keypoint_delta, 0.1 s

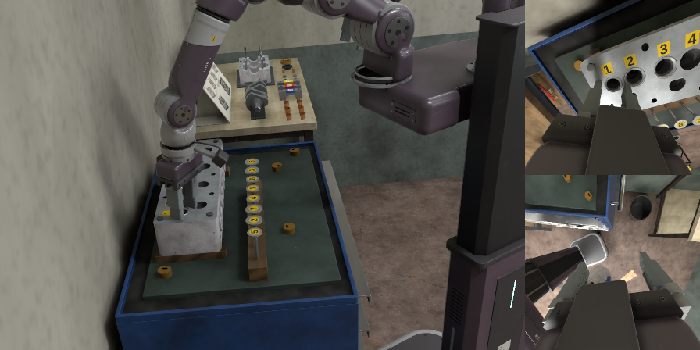R 217 454 1545, -25 97 -8, -30 0 95, 94. L -210 610 991, -8 100 4, 47 0 88, 38. Base. Camera 736, -4 48 87, 100 8 0

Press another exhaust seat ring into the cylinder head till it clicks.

R500500500 L501501501503501505496500493
